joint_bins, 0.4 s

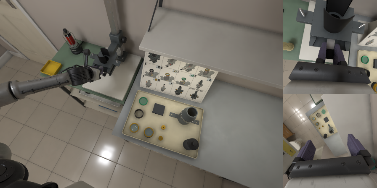R joints 125 6 -92 57 -59 100 -21, 554 18 710, 6 15 -99, 97 -23 2, 94. L joints 25 70 -52 111 21 -46 -116, 504 418 191, 70 5 -71, 8 -100 0, 22. Torso joints 631. Base. Head 24 66. Camera 214 24 817, 37 17 -91, 41 -91 0

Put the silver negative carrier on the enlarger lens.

128 128 128 128 128 128 128 255 128 128 128 128 128 128 128 91 128 128 128 128 128 128
